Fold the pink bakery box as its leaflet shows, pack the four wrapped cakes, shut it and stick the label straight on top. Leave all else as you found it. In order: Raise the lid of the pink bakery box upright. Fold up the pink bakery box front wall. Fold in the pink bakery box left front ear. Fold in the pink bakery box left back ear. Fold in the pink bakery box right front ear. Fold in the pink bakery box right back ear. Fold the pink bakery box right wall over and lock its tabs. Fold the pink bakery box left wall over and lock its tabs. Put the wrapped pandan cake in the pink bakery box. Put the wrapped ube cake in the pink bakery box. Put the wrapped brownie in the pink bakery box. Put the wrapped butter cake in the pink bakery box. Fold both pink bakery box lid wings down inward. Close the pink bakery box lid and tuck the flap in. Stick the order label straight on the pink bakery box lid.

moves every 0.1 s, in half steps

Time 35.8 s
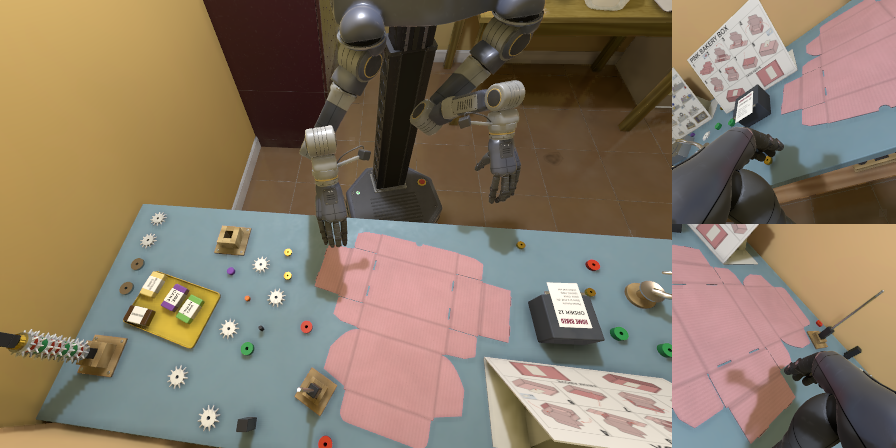C560 R489682354500600500517500401096t515488623i521606624m504606625r487607622l472604602e469686431 L596681385500600500483500599096t515512623i521394624m504394625r487393622l472396602e564683457

R501498503 L501500503
Lt507496501i500497499m500499500
Lt537473501i501491496m500491499r500496499
Lt558443487i503475486m500478495r499487495l497496497
Lt551418467i505469479m500461483r496472485l494491493
Lt512411453i505470475m500464479r495469480l490484486
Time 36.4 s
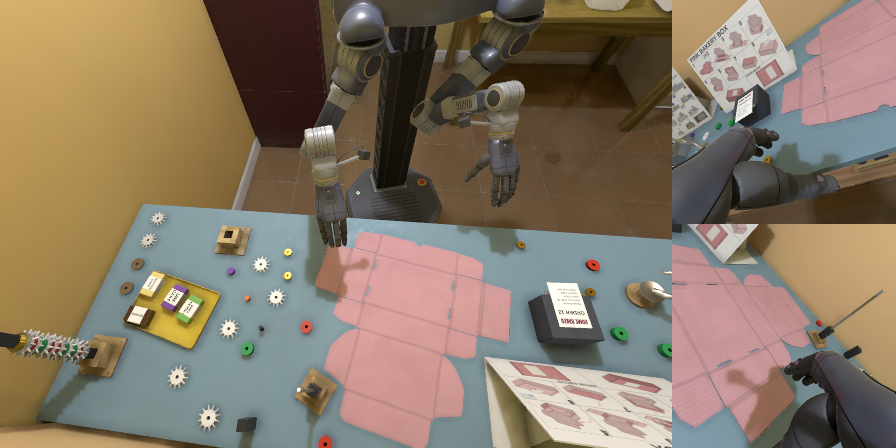C560 R489682354500600500517500401096t515488623i521606624m504606625r487607622l472604602e469686431 L596681385500600500483500599075t573462613i524373613m504371620r486379616l470394601e564683457

Lt487436462i503484485l491484485
Lm500490491r498488489l493487486
Lt486489495i500497496l497494493
Lt492496499i500499498l498496495
Rt507504501i500503499m500501500 Lm501499499l499498497
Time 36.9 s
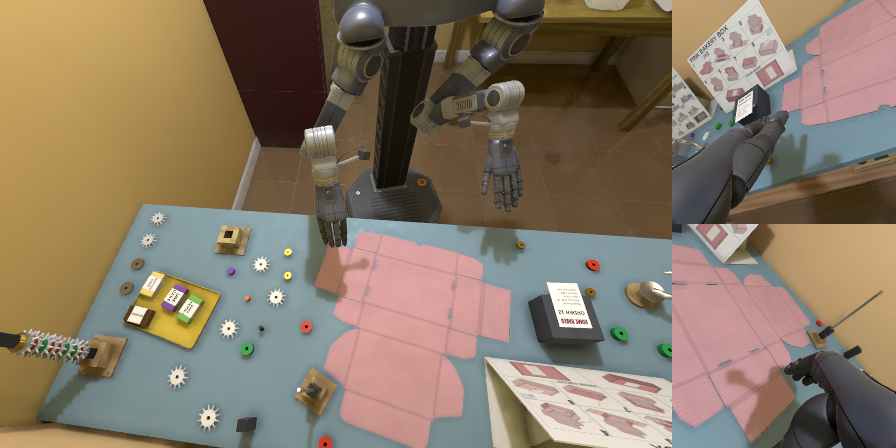C560 R489682354500600500517500401096t515488623i521606624m504606625r487607622l472604602e469686431 L596681385500600500483500599030t558398576i526358599m504346602r482355598l461379588e564683457

Rt537527501i501509496m500509499r500504499 Li500500499m501498498
Rt558557487i503525486m500522495r499513495l497504497 Lt499499499i500499499l499498497
Rt551582467i505531479m500539482r497528485l494509493 Li500499499m500499498
Rt512589453i505530475m500536479r495531480l490516486
Rt487564462l491516485 Li500498498
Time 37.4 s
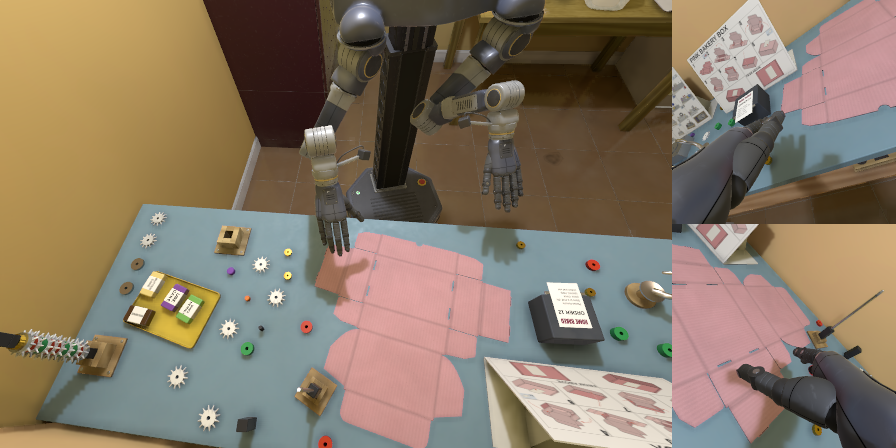C560 R489682354500600500517500401057t580568595i526637605m504644611r485633609l467611598e469686431 L596681385500600500483500599028t555396575i526359600m505347603r482355598l460379588e564683457

Ri501506493m501510491r498511489l493513486 Li500498497m500499498
Rt486511495i500503496r499505495l497506493 Li500499498m500499498
Rt492504499r500503497l498504495
Rl499502497 Li500499499 B501499494
Li500499499 B504495480
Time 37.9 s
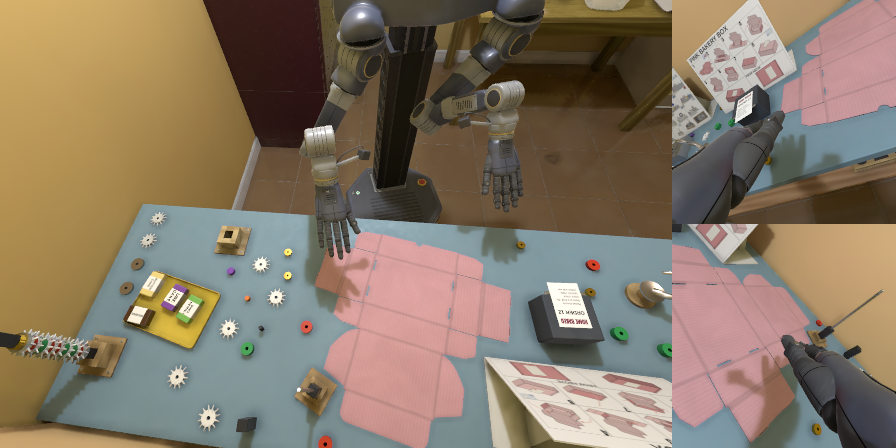C560 R488682354500600500516500401029t556603575i526641601m505654602r482645598l461621587e469686431 L595681385500600500484500599026t555396575i526360601m505349606r482355598l460379587e564683457

Rt499501499l499502497 L502498501 B508490463
Rt500501499 Li501499498 B511487450
Li501498497 B512485442
B512485442
B510487450
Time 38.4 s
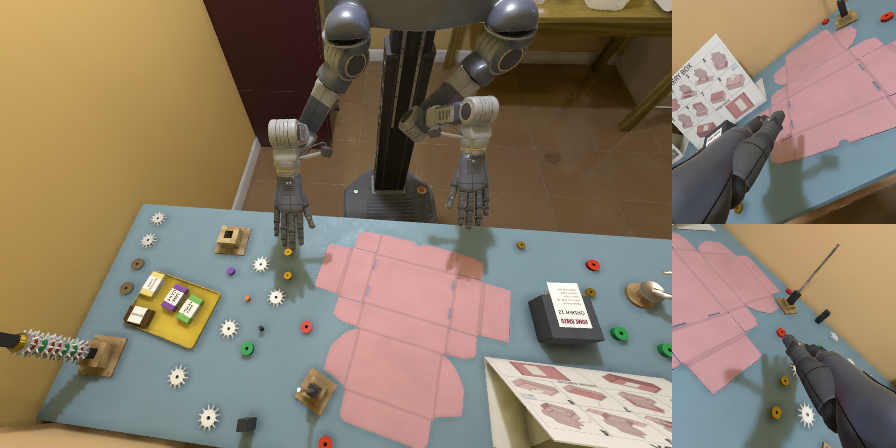C560 R458682362500600500497500400028t556604575i526641601m505654602r482645598l460621588e454686442 L569681372501600500503500600027t555396575i527357598m505349606r482355598l460379587e553683449

R505496503t501500500 B507490463
B504495480
hold
hold
Rt498501500
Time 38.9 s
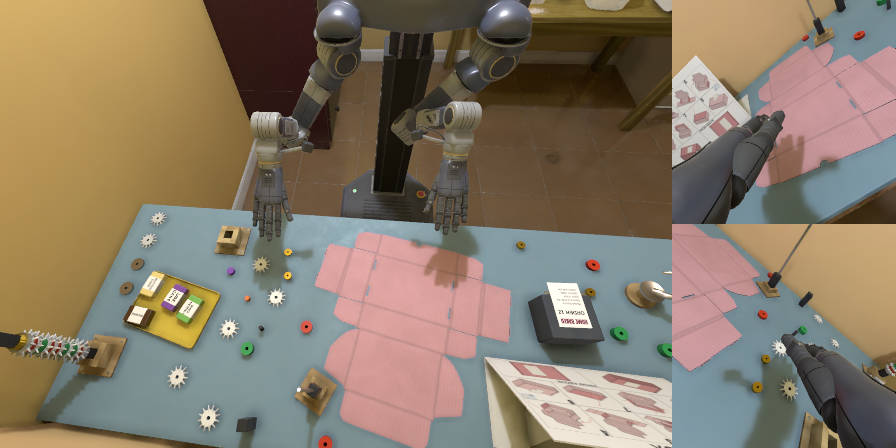C560 R448682367500600500490500400029t557603574i526641601m505654602r482645598l460621587e449686446 L559681369500600500510500600028t555396575i527357597m505349606r482355598l460379587e548683447

hold
hold
Rt501500500
hold
hold
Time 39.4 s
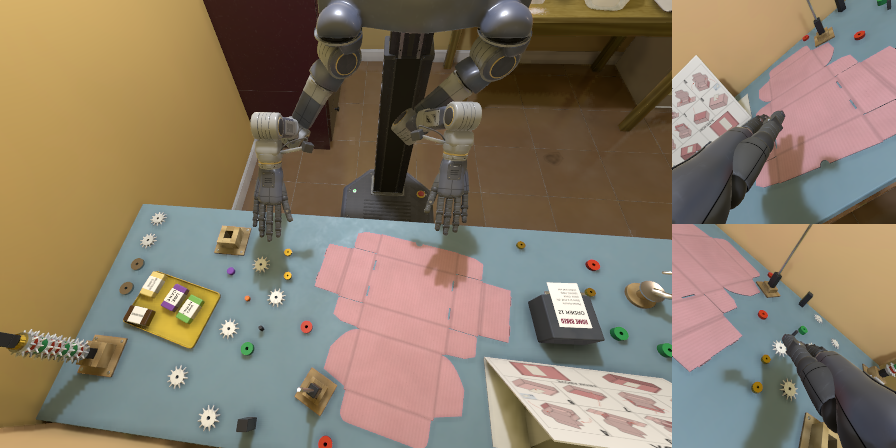C560 R448682367500600500490500400029t557603574i526641601m505654602r482645598l460621587e449686446 L559681369500600500510500600028t555396575i527357597m505349606r482355598l460379587e548683447

Rt499500500
Rt498501500 L500498500
L496494495499502502500
Rt499500500 L492490487496504502500e502500487
L488486482495506504500e503502481
